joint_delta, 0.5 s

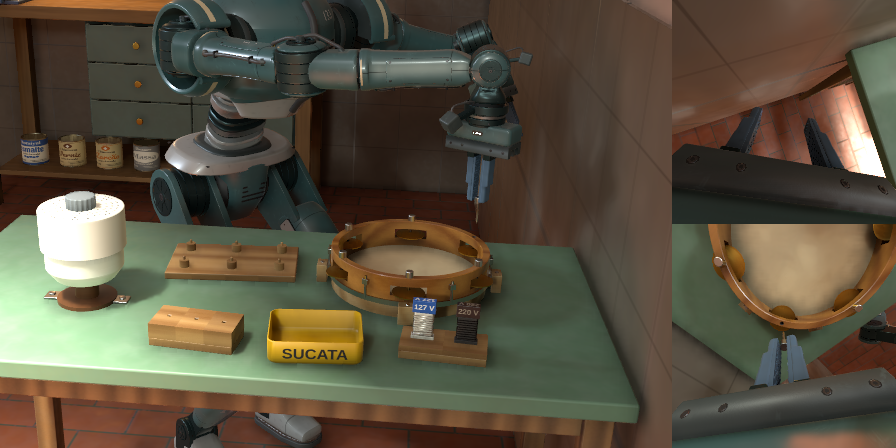R joints 92 1 -85 39 -93 95 117, 606 -43 140, 0 0 -100, -98 -20 0, 10. L joints 47 69 -40 134 -120 94 64, 418 298 142, 47 8 -88, 19 -98 1, 55. Torso joints 259. Base. Camera 1456 -1189 612, -67 65 -35, 69 73 3

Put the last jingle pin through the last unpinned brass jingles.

R487484487471489492486491 B500500500
